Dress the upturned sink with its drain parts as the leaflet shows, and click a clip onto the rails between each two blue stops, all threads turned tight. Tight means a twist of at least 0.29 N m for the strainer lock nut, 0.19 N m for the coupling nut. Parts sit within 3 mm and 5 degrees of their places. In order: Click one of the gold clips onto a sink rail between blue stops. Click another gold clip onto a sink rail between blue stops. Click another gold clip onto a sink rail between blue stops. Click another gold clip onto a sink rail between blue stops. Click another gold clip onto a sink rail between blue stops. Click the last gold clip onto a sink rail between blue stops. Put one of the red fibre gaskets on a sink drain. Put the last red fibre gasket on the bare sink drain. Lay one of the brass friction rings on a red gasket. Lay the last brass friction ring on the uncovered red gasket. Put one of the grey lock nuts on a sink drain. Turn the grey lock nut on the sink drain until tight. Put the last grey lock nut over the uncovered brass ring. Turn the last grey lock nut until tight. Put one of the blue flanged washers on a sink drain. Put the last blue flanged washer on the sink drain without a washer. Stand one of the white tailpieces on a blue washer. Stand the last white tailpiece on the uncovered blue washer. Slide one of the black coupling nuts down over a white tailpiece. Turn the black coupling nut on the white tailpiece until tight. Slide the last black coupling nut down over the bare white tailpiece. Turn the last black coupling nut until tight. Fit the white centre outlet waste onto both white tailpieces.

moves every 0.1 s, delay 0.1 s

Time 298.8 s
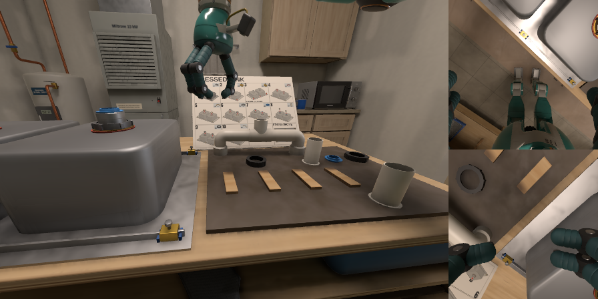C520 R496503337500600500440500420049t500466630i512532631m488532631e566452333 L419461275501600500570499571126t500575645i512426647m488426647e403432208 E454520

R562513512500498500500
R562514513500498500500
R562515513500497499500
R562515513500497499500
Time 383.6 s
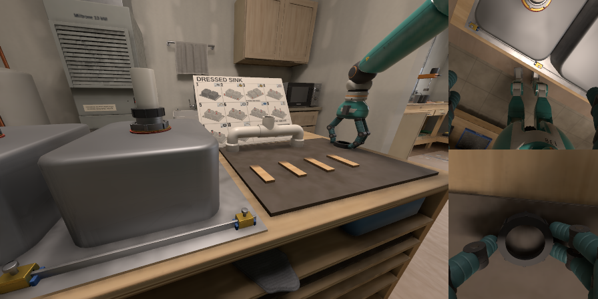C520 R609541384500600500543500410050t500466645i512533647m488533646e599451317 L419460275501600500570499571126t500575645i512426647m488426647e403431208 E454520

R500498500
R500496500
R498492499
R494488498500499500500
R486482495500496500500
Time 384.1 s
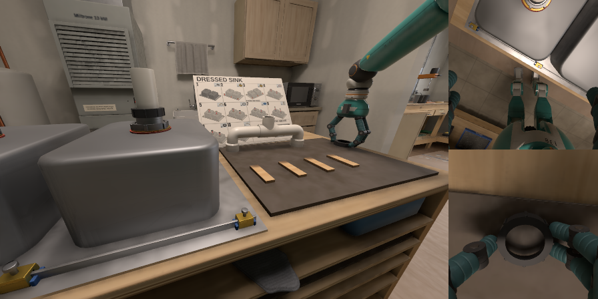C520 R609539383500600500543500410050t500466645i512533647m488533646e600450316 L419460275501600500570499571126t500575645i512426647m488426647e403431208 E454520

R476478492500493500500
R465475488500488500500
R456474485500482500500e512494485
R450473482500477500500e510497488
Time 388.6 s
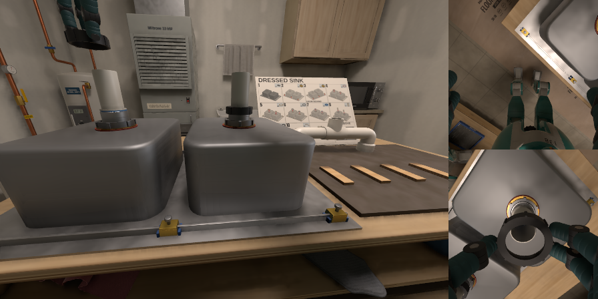C520 R439476326500600501424500565050t500466645i512533647m488533646e512438322 L419460275502600500570499571126t500575645i512426647m488426647e403431208 E454520

hold
hold
hold
hold
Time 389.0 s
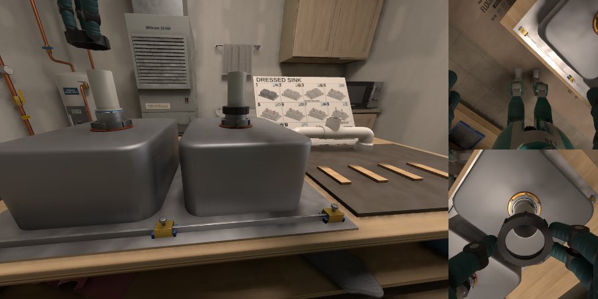C520 R439476326500600500424499565050t500466645i512533647m488533646e511438322 L419460275501600500570499571126t500575645i512426647m488426647e403431208 E454520

hold
hold
hold
R500504500
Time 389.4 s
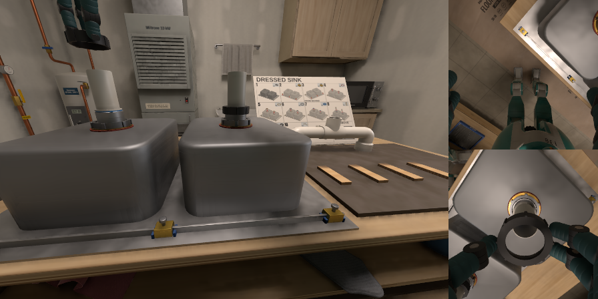C520 R439475326500600500424499565050t500466645i512533647m488533646e511438322 L419460275501600500570499571126t500575645i512426647m488426647e403431208 E454520

R501508501
R501510502
R501511502
R501510501
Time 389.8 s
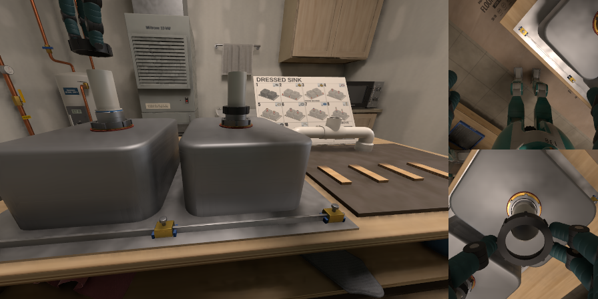C520 R440479327500600500424499565050t500466645i512533647m488533646e512439322 L419460275501600500570499571126t500575645i512426647m488426647e403431208 E454520

R501508501
R500505500
R500502500
hold
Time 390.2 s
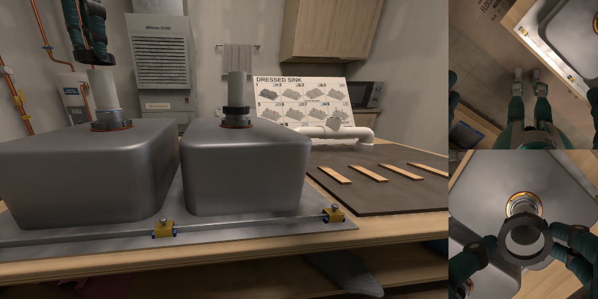C520 R440482327500600500424499565050t500466645i512533647m488533646e513441324 L419460275501600500570499571126t500575645i512426647m488426647e403431208 E454520

hold
R500501500
R500503501
R500506501
R500508501
R500508500
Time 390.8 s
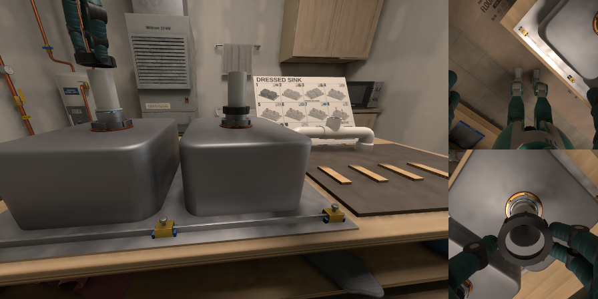C520 R440483327500600500424499565050t500466645i512533647m488533646e513441324 L419460275501600500570499571126t500575645i512426647m488426647e403431208 E454520

R500507500
R500505500
R500503500
R500502500
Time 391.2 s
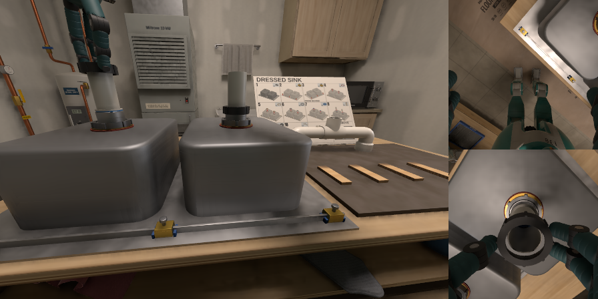C520 R440486328500600501424499565050t500466645i512533647m488533646e513443325 L419460275501600500570499571126t500575645i512426647m488426647e403431208 E454520

hold
hold
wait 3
R500502499
R500503499
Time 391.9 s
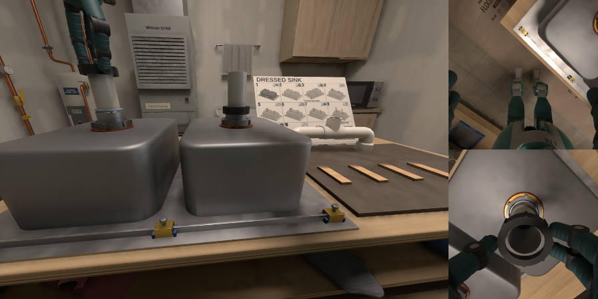C520 R440487328500600500424499565050t500466645i512533647m488533646e513443325 L419460275501600500570499571126t500575645i512426647m488426647e403431208 E454520

R500503500
R500503500
R500503500
hold
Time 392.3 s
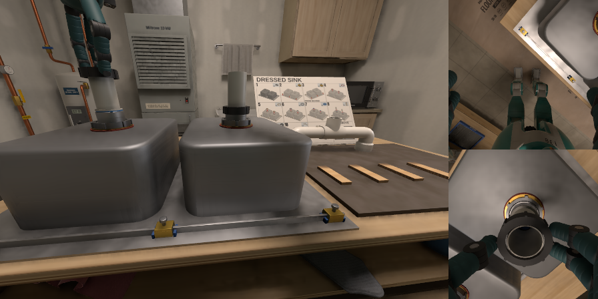C520 R440488327500600500424499565050t500466645i512533647m488533646e513444325 L419460275501600500570499571126t500575645i512426647m488426647e403431208 E454520

hold
R500500500
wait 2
R500503500
R500508500
R500514500
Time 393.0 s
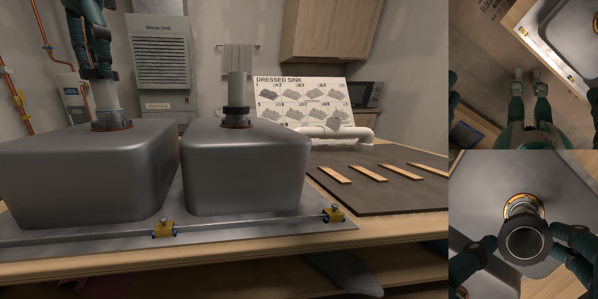C520 R440489327500600500424499565050t500466645i512533647m488533646e513444325 L419460275501600500570499571126t500575645i512426647m488426647e403431208 E454520

R500518500
R500521500
R500520500
R500517500499500500500
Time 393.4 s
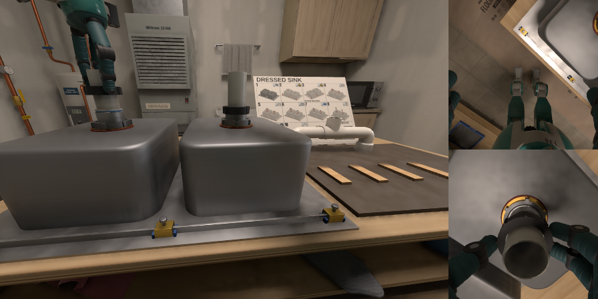C520 R440497327500600501424499565050t500466645i512533647m488533646e514448327 L419460275501600500570499571126t500575645i512426647m488426647e403431208 E454520

R500512500
R500508500
R500506500
hold
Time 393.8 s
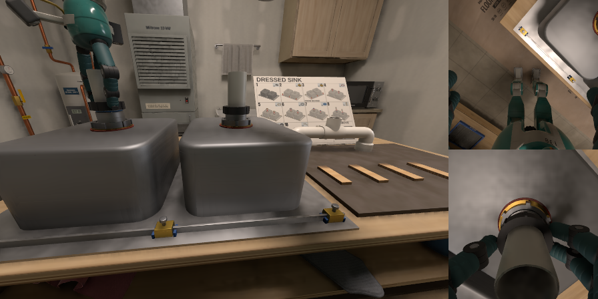C520 R440503327500600500424500565050t500466645i512533647m488533646e514451327 L419460275501600500570499571126t500575645i512426647m488426647e403431208 E454520

R500502499t500507499i500492498m500492498
hold
hold
R500501500500524499500t500509499
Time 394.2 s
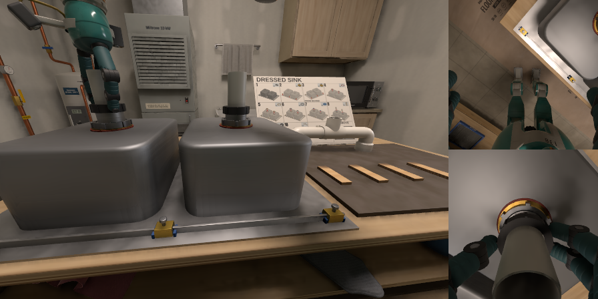C520 R440503327500600500424500565049t500466645i512533646m488533646e514451328 L419460275501600500570499571126t500575645i512426647m488426647e403431208 E454520

R499501500500548499500t500510498i500491498m500491498
R500501500500557500500e500494499
R500501500499557500500
R499501500499557500500
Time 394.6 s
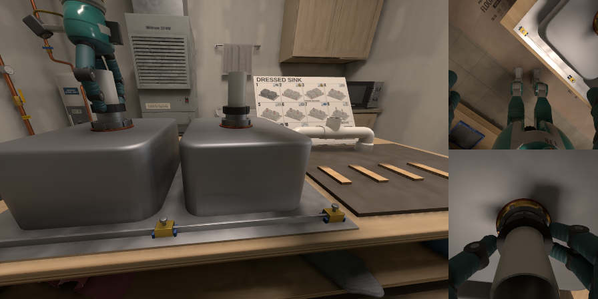C520 R440504328500600500482500598049t500466645i512532646m488533646e514450327 L419460275501600500570499571126t500575645i512426647m488426647e403431208 E454520

R499501500499558499500
R500501500499558499500
R500501499500557500500e500493498
R500501499500557500500
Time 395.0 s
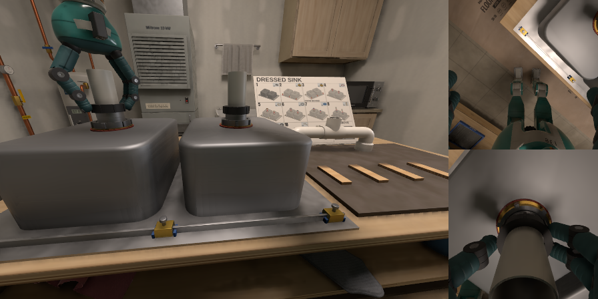C520 R439504328500600500564500577049t500466645i512532646m488532646e514448327 L419460275501600500570499571126t500575645i512426647m488426647e403431208 E454520

R500501499499557500500
R500501499499557499500
R500501499499557499500
R500501498500557500500e500492498
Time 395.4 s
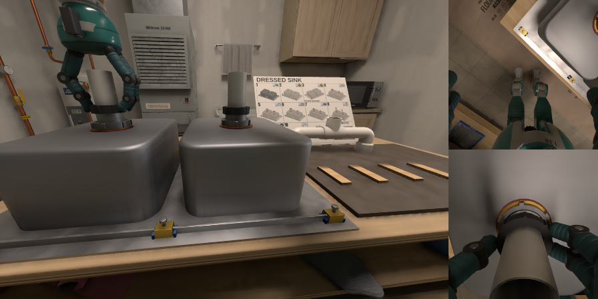C520 R439504328500600500600500501049t500466645i512532646m488532645e514446326 L419461275501600500570499571126t500575645i512426647m488426647e403432208 E454520

R500501498500558500500
R500501498499558500500
R500501500499557500500t500511498
R500501499499557499500
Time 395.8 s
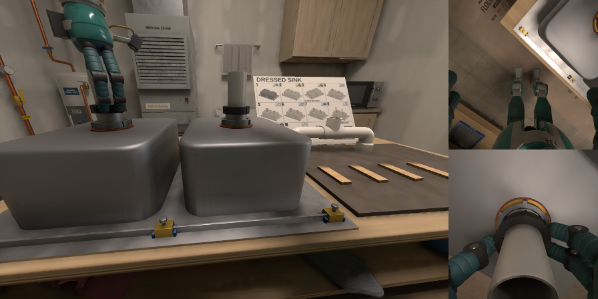C520 R439504328500600500565500424047t500466645i512531645m488530645e514443325 L419460275501600500570499571126t500575645i512426647m488426647e403431208 E454520

R500501499500557499500e499491496
R500501499500557499500
R501501498499557500500
R501501498499558500500
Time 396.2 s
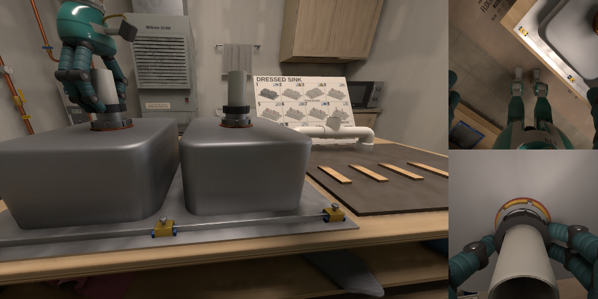C520 R439504328500600500485500401047t500466645i512531645m488530645e513439324 L419460275501600500570499571126t500575645i512426647m488426647e403431208 E454520

R501501498499558499500t500509499i500495500m500496500
R501501497499557499500t500503500i500498500m500499500
R501501497500553499500t500499500i500501500m500501500
R500502497500533500500t500498500i500502500m500502500
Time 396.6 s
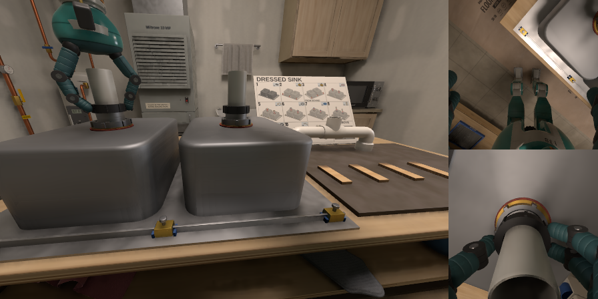C520 R439504328500600500415500447049t500465646i512531646m488530646e513437322 L419460275501600500570499571126t500575645i512426647m488426647e403431208 E454520

Rt500497500i500503500m500503500
R500500498499502500500t500497500i500505500m500504500
Rt500496500i500506501m500507501
Rm500507501
